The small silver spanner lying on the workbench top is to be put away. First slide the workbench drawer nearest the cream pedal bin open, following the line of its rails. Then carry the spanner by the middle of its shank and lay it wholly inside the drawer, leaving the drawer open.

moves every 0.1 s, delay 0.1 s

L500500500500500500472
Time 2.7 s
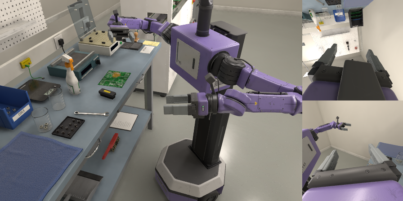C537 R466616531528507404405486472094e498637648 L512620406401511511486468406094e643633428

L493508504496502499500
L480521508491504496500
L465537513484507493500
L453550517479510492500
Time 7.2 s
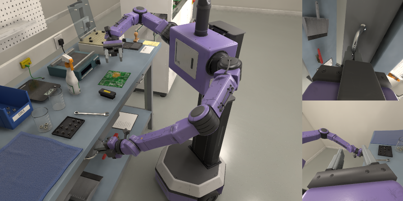C537 R454635504507522403400505494056e481613635 L439716442414542528461409514012e554644411

R487540452511539496500 L577501473e563488474
R486538461511540497500 L574501474e561485479
R485536469510541497500 L572501474e559484484
R486533474510541497500 L571501474e556484489
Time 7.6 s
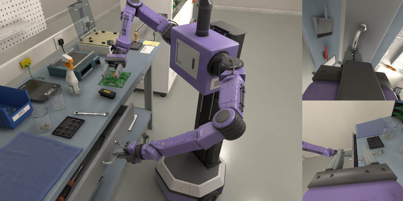C537 R450648489469534411407508535056e474593614 L462716435414542529461409514012e573640404

R490531478509541497500 L572501474e558482492
R493529480509541497500 L572501473e558483496
R495529483508541496500 L569501474
R497527484508541496500 L563501476
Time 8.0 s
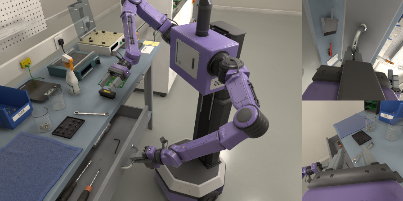C537 R445657482437543435431507572056e476580582 L483716428414542530461409514012e590635402

R498527486507541495500 L552501479
R500526488507540494500 L541501483
R502526489506540493500 L527501488
R503524491505538493500 L517501491
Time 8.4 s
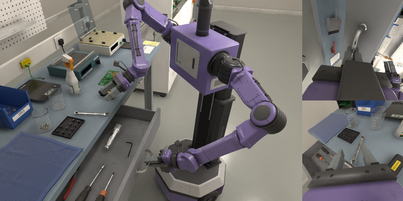C537 R444665479420550467463504593056e480580562 L495716424414542530460409514012e599633402

R504521492504533494500
R505517494503527494500
R505511495502518496500
hold
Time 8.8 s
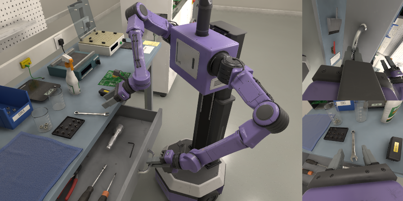C537 R444672477418557498499501600056e484588545 L496716424414542530460409514012e602632403

hold
R502500499500502500500
hold
hold
